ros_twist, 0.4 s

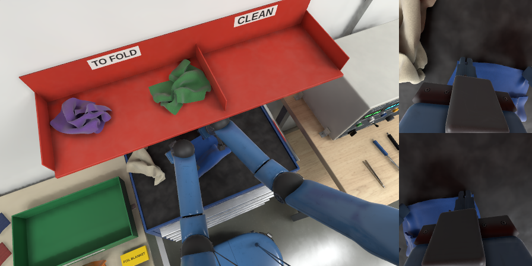R 688 -23 23, 37 11 -92, 27 -96 0, 4. L 638 134 23, 38 11 -92, 27 -96 0, 4. Base. Camera 238 157 991, 42 -14 -90, -37 -93 -2

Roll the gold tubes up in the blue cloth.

right_twist: {linear: {x: -0.032, y: -0.010, z: 0.061}, angular: {x: 0.07, y: -0.31, z: 0.00}}
right_gripper: {position: 0.004}
left_twist: {linear: {x: -0.032, y: -0.008, z: 0.061}, angular: {x: 0.09, y: -0.30, z: 0.00}}
left_gripper: {position: 0.004}
cmd_vel: {linear: {x: 0.000, y: 0.000}, angular: {z: 0.000}}
